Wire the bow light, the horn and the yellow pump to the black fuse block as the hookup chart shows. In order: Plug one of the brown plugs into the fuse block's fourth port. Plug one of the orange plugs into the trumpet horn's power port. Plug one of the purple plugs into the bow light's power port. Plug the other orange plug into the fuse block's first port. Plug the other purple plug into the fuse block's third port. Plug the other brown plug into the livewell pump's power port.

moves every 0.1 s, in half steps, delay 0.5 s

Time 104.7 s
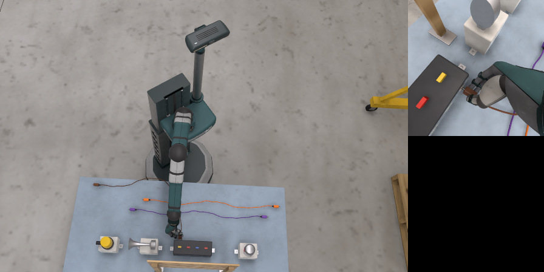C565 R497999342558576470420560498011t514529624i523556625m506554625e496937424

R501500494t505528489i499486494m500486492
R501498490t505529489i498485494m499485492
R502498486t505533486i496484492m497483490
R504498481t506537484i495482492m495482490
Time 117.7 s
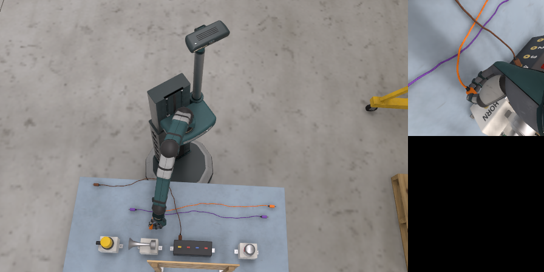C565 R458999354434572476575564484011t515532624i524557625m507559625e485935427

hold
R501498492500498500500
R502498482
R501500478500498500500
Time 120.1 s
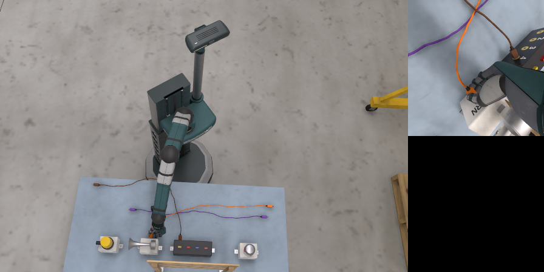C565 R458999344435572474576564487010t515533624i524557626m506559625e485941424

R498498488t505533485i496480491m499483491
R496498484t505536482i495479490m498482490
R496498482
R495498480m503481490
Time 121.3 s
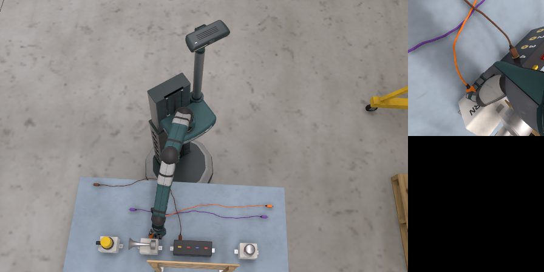C565 R458999342435572475576564488008t520534624i516558625m503556624e485943422

hold
R497500508
R498500516
R497502527
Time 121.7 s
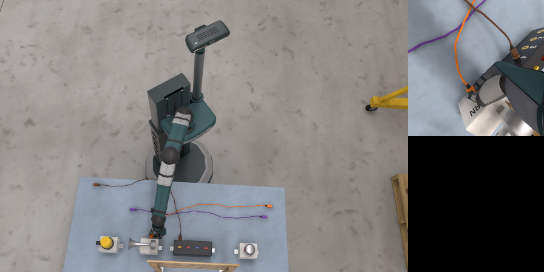C565 R458999342435572475576564488008t520534624i516558625m502556624e485943422

R498500529
R501500520t496527488i504479492m503490495
Rt494521491i505481493m503493497
Rt493521491
Rt492522491m500491495
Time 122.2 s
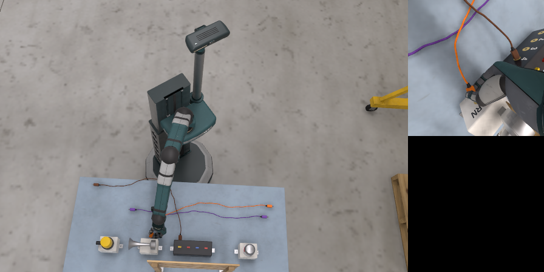C565 R458999345435572475576564488006t523536623i516559626m503554623e485941424

Rm499489493
hold
Rt496526489i497483493
hold
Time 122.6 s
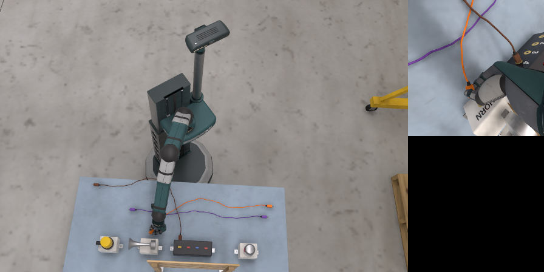C565 R458999348435572475576564488008t525535623i522560626m507557625e485939425

R500498500500498500500
R500496502501490504500
R498494502499482506500t498526489m498488494
R499494504499478506500
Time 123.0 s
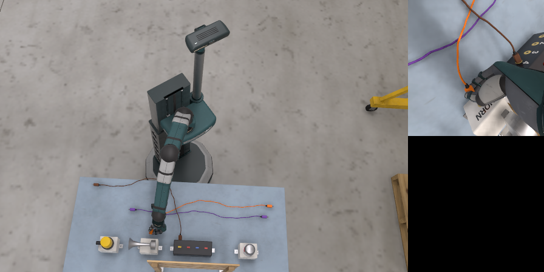C565 R458999348435572475576564488010t522533624i523558626m507557625e485939425

R498496500499480506500
R499498490501488504500
R498498482t499526489
R500500482
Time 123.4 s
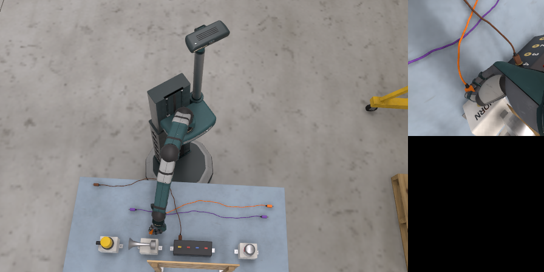C565 R458999348435571471575566493010t522533624i522558626m507557625e485938425

R500500486
R498500488
R499500492
R499500492
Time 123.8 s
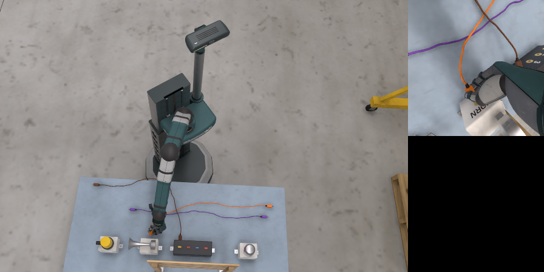C565 R458999346437569465573568500009t522533624i522558626m506557624e485939425

R501500492498498500500t500526489i498482493
Rt500527488
R499498496500500500500t499530486i498480491m500487493
Rt499533484i497477489m499486492
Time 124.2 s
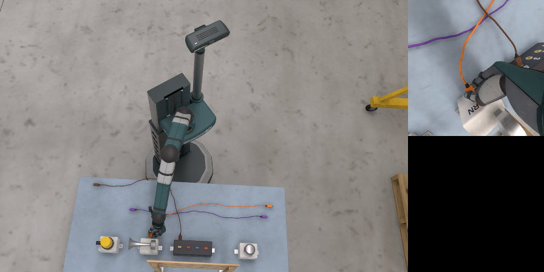C565 R457999343437569465574568500009t523533624i522558626m506557624e485941424

Rt499535482i495475488m499485491
Rt497531486i494477490m499488494
Rt496525490i496480491m500493497
Rm498494497
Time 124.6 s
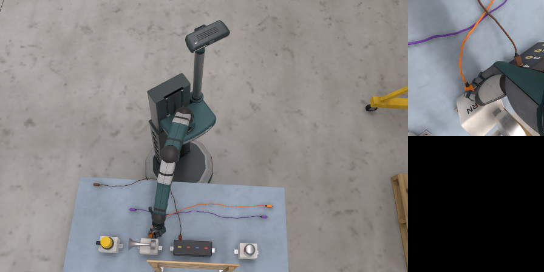C565 R458999342437569464573568500008t525534624i524559626m506556624e485941424

Rt494525490
hold
hold
R498500500
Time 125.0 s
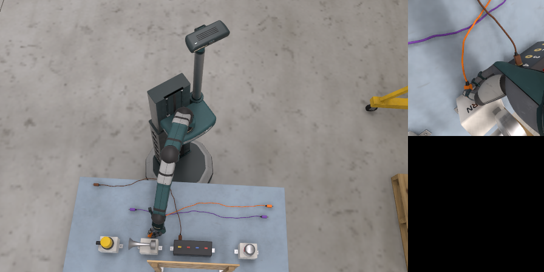C565 R457999342437569464573568500007t528534623i524558626m507553623e485941424

R496498501
R494498501
Rt493525490m499496498
R498498500
hold
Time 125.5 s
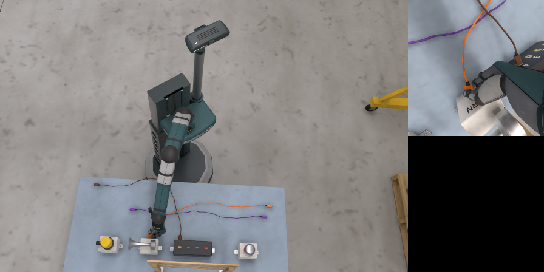C565 R457999342437569464573568500006t528534623i522558626m506553623e485941424

R497498496
R497500490
R498500488
R498498484t494528488i497477490m500493497
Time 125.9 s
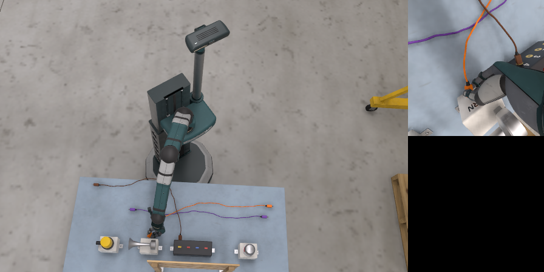C565 R456999342437569464573568500007t527534623i522559626m506553623e485941424

R497496480t494530486i497475488m500491496
R495496478t493532484i495472486m500490495
R495498476i494470485
R497498476t491529486
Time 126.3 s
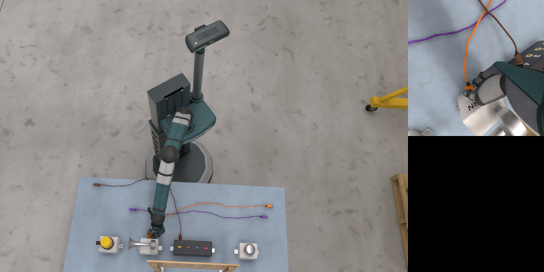C565 R456999342437569465573568500006t527535623i522559626m505553623e484942423

R496498472t490530485i496475489m498489493
R498502498498500500500
R498498498
R499496492
